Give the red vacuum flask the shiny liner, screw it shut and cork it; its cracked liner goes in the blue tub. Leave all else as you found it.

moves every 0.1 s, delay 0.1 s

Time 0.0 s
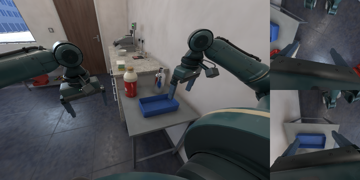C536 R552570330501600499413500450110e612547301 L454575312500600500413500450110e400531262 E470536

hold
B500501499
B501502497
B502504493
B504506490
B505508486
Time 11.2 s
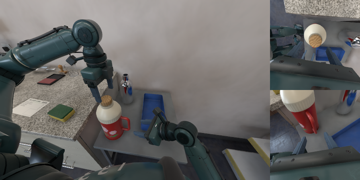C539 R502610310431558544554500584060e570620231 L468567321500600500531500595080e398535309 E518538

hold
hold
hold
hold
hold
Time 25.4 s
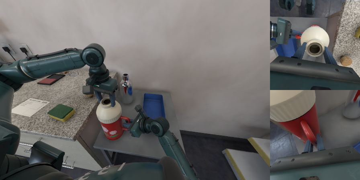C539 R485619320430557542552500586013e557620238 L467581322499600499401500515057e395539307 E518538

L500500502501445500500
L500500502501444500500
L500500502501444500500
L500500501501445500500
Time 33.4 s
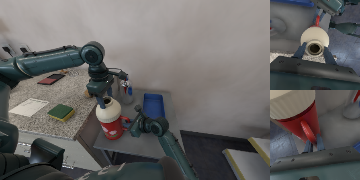C539 R484619320430558542551500586013e557619238 L467580322500600499486499401057e395537307 E518538

hold
hold
L500500500500500500500
hold
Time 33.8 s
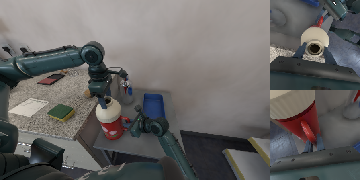C539 R485619320430557542551500586013e557620238 L467580322500600500491500400057e395537307 E518538

hold
hold
L499500501500500500512
hold
hold
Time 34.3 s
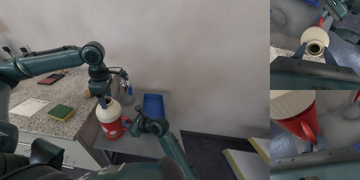C539 R485619320430557542551500586013e557620237 L467580322500600500491500400067e395537307 E518538

hold
L501500499500502500500
L500500500500519500500
L499501501500541500500
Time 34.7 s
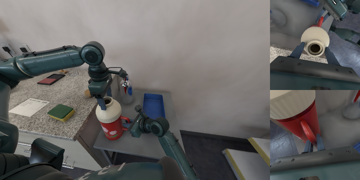C539 R485619320430557542551500586013e557620237 L467580322500600500480500402069e395537307 E518538

L499501501500553500500
L500500500500556500500
L501500500500556500500e499500500
L500500500500556500500
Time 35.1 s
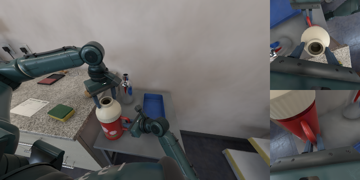C539 R485619320430557542551500586013e557620238 L467580322500600500416500446069e395539307 E518538

L500500500500557500500
L500500500500557500500
L500500500500557500500
L500500500500555500500e500500500
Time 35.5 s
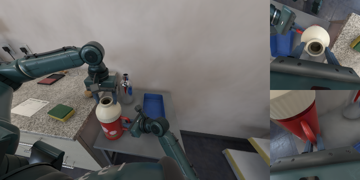C539 R485619320430557542551500586013e557620238 L467580322500600500404500527069e395540308 E518538

L500500501501537500500
L500500501501515500500
hold
L500500500500500501475
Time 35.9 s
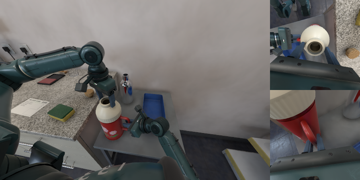C539 R485619320430557542551500586013e557620238 L467580322500600500418500558069e395540307 E518538

hold
L500500500500500500500
hold
L500500500500499500500
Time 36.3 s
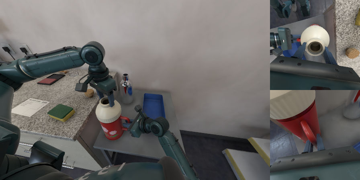C539 R485619320430557542551500586013e557619238 L467580322500600500418499558057e395540308 E518538

L500500500500484500500
L500500500500465499500
L500500500500455499500
L500499500500453499500
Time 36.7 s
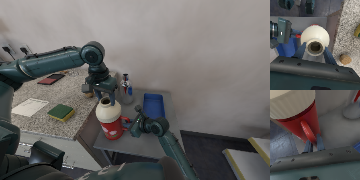C539 R485619320430557542551500586013e557620238 L467580322499600500402499519057e396540308 E518538

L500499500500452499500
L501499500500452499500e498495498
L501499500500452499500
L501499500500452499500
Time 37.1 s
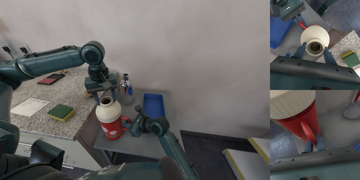C539 R485619320429557542551500586013e557619238 L467580322499600500413499451057e395538307 E518538

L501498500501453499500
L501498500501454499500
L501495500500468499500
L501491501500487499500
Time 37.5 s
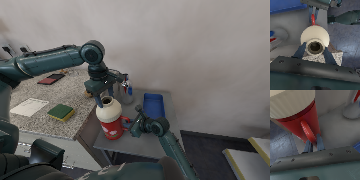C539 R485619320429557542551500586013e557620237 L467579322499600499458499409057e395537307 E518538

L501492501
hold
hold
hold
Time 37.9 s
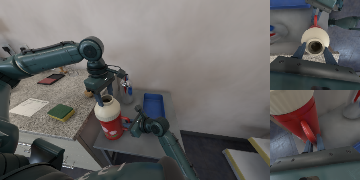C539 R485619320430557542551500586013e557620238 L467577322500600500459500409059e396537307 E518538

L500490500
L500477500
L500463500e505482501
L499455502e505475499
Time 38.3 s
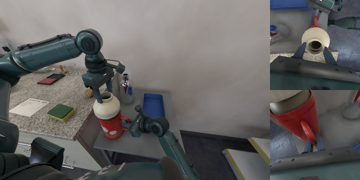C539 R485619320430557542551500586013e557619237 L467568322500600500459500409058e397533308 E518538

L492458511e502478496
L484467523e498483493
L477477535e496489493
L473485541e496493494
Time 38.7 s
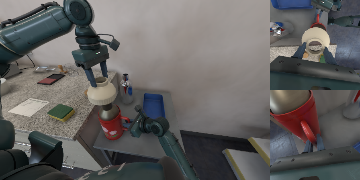C539 R485619320430557542551500586013e557620238 L461553331500600499459499409058e397525306 E518538

L471493543e496496495
L470497544
L470501545
L470505545
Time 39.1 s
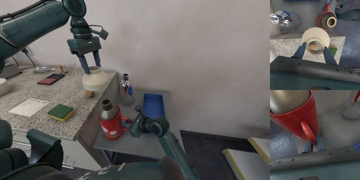C539 R485619320430557542551500586013e557620237 L449551350501600499459499409058e396525305 E518538

L471509544
L471513544
L472519542
L474524540501500501500e510504509
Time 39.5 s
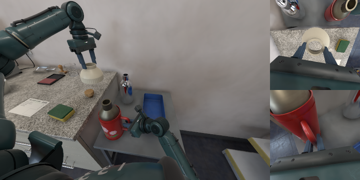C539 R485619320430557542551500586013e557620237 L436556368501600499459499409058e400527309 E518538

L476530537e510505509
L479534533
L484536524
L491534515
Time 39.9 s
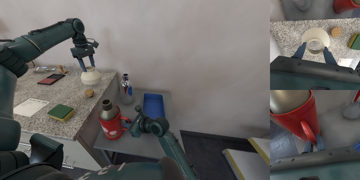C539 R485619320430557542551500586013e557620237 L427569381500600499459499409058e404530312 E518538

L496527508
L498520503
L500514501
L500511500
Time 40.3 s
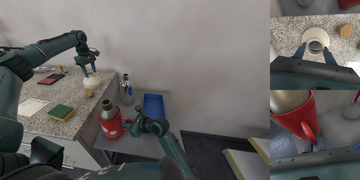C539 R485619320430557542551500586013e557620238 L426578383500600500459500409058e403534313 E518538

L501508500
hold
hold
L500501501500500500500
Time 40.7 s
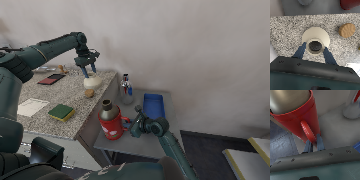C539 R485619320430557542551500586013e557620238 L426579384501600501460501408058e403534313 E518538

hold
hold
hold
L501501500500500500519
hold
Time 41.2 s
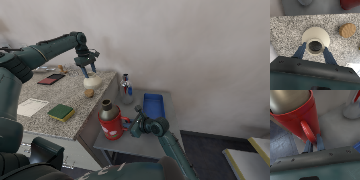C539 R485619320430557542551500586013e557620238 L426579384501600501460501408058e403534313 E518538

L500500500
hold
hold
L500495500499500501500
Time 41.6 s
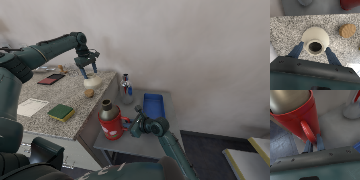C539 R485619320430557542551500586013e557620238 L426579384501600501460501408077e403534313 E518538

L502488499499501501491
L509481490
L515478478
L521482467
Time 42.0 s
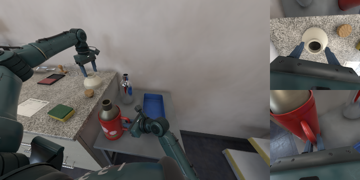C539 R485619320430557542551500586013e557619238 L429573381500600500459500409068e401532311 E518538

L526490460
L528496458
L529498457e487499488
L529499457
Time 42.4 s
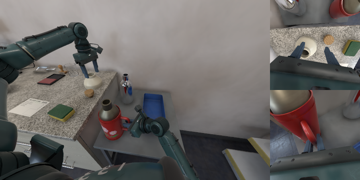C539 R485619320430557542551500586013e557619238 L439569364500600501459501409068e395532306 E518538

L529500456
L529501457
L529501457
L529502457
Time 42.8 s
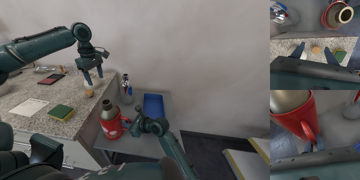C539 R485619320430557542551500586013e557620238 L452569345499600501459501409068e392532304 E518538

L529503457
L527505460e505493503
L524506465
L518508474
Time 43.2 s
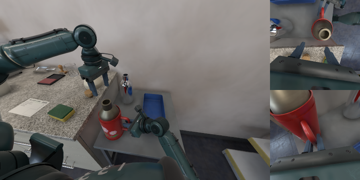C539 R485619320430557542551500586013e557620238 L463570328499600501459501409068e394530305 E518538

L511510484
L505507493499500499500
L502503498
hold
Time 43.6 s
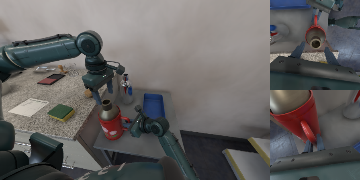C539 R485619320430557542551500586013e557620238 L467573322500600500459500409068e395530306 E518538

hold
L499509499500500500492
L499518498
L499524498
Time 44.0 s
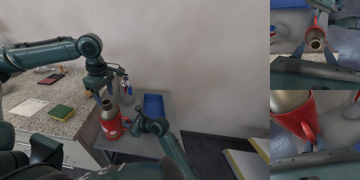C539 R485619320430557542551500586013e557620238 L467577321500600500459500409060e395532306 E518538

L499524499
L500519500
L500512500
L500506500
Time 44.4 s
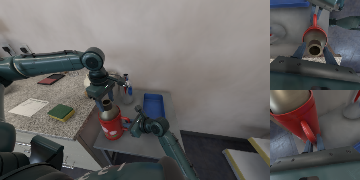C539 R485619320430557542551500586013e557620238 L467585321500600500459500409060e394535306 E518538

hold
hold
L500500500500500500480
hold
hold
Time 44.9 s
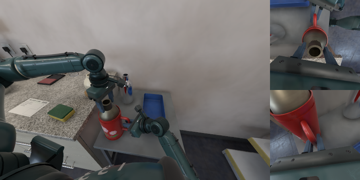C539 R485619320430557542551500586013e557620238 L467586321500600500459500409055e394535305 E518538

hold
hold
hold
L500500500500500500493
L500500500500500500504
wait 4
L500488500
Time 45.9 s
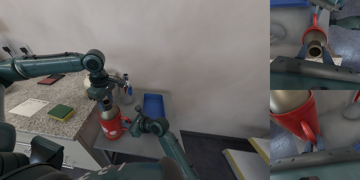C539 R485619320429557542551500586013e557620238 L467586321500600500459500409045e394535306 E518538

L500475500
L500459501
L500448501e505479499
L501443500e507476500
